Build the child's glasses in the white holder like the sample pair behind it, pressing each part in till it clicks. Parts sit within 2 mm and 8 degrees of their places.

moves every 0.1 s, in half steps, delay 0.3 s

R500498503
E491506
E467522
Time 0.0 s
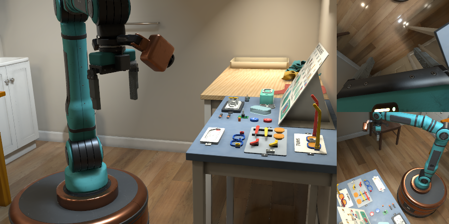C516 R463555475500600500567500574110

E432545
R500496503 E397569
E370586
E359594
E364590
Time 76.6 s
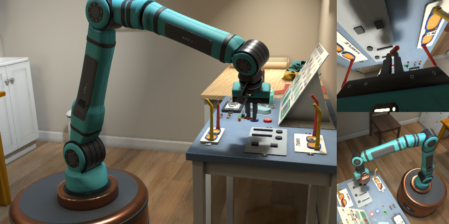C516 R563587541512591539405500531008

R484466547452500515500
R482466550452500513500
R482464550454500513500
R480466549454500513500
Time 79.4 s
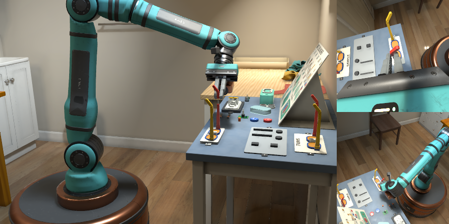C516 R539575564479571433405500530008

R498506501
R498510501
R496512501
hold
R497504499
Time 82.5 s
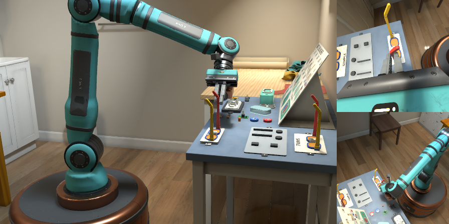C516 R539580565479570432405500530008

R497498499500500500540
R499498503500500500532
R502490512
R505480528
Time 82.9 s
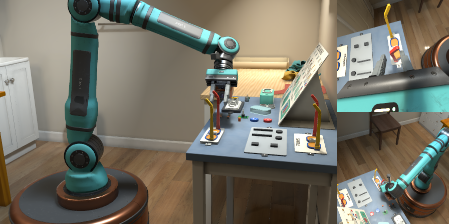C516 R539580565479570432405500530049

R513468548
R519460567
R523460579
R524464583
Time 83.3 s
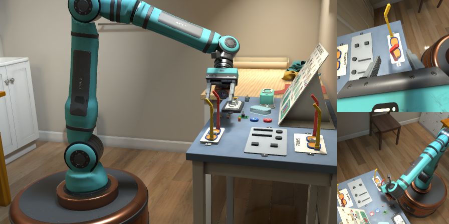C516 R540579567479570432405500530070

R520474569
R514480552
R508488531
hold
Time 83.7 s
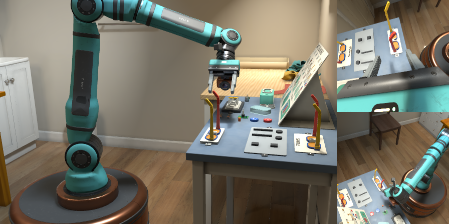C516 R544573580479570432405500530070

hold
hold
hold
hold
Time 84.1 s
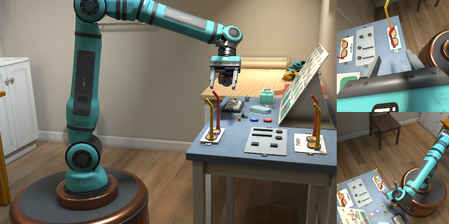C516 R546571585479570432405500530070

hold
hold
hold
hold
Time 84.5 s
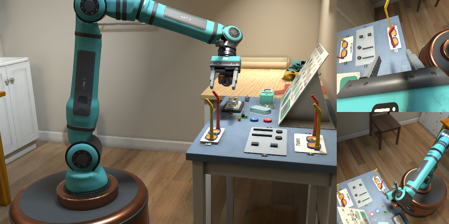C516 R546571585479570432405500530070

hold
hold
hold
hold
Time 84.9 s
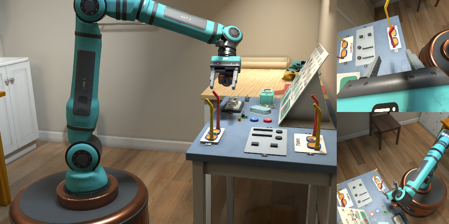C516 R546571585479570432405500530070

done
